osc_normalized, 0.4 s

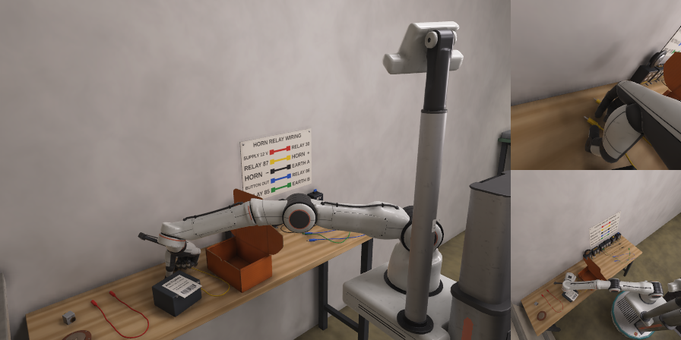R 667 587 10, 19 20 -96, 72 -69 0, 9, tips 25 45 154, 25 89 157, 9 62 105, -14 57 94, -30 56 85. Base. Camera -528 894 761, 83 -48 -28, -51 -86 -5

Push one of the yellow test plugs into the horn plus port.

[0.006, 0.007, -0.069, 0.002, -0.012, -0.002, 0.86, 0.000, 0.000, 0.000, 0.000, 0.000, 0.000, 0.000, 0.000, 0.000, 0.000, 0.000, 0.000, 0.000, 0.000, 0.000, 0.000, 0.000, 0.000]
